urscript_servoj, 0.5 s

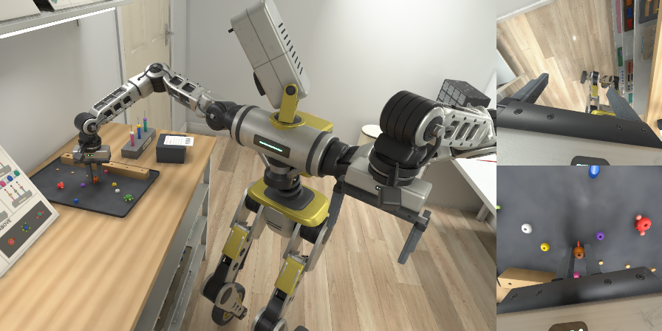R joints 14 101 -39 92 -79 66 128, 314 -562 29, 0 0 -100, 73 -68 0, 20. L joints -15 133 35 86 132 -103 21, 385 348 374, 0 0 -100, 0 -100 0, 110. Torso joints 349. Base. Camera 859 404 742, -72 -46 -52, -58 81 10
servoj([0.2527, 1.7698, -0.6781, 1.6074, -1.3793, 1.1540, 2.2296]) # right
rq_move(209) # right
servoj([-0.2595, 2.3220, 0.6087, 1.5097, 2.2979, -1.8060, 0.3631]) # left
rq_move(0) # left
set_torso([0.349])
set_base([0.000, 0.000, 0.0000])

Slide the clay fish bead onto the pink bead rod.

servoj([0.3628, 1.8950, -0.7571, 1.6589, -1.2852, 1.1853, 1.9573]) # right
rq_move(217) # right
servoj([-0.2590, 2.3210, 0.6083, 1.5112, 2.2974, -1.8054, 0.3636]) # left
